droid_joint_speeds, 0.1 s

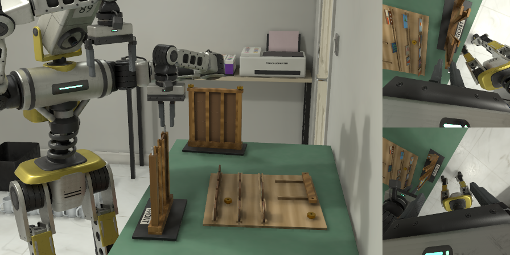R joints 142 6 -100 77 -38 99 -109, 340 30 489, 0 0 -100, 0 -100 0, 110. L joints 94 64 -71 133 -73 105 29, 302 225 293, 1 0 -100, -67 -74 0, 18. Torso joints 470. Base. Camera 1604 -609 762, -78 55 -30, 58 81 -1

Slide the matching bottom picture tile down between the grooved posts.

[0.00, 0.01, 0.00, 0.01, 0.00, 0.00, 0.00, 0.00, -0.17, 0.73, 0.09, 0.02, -0.11, 0.03, -0.74, 0.83, 0.000, 0.000, 0.000, 0.00]
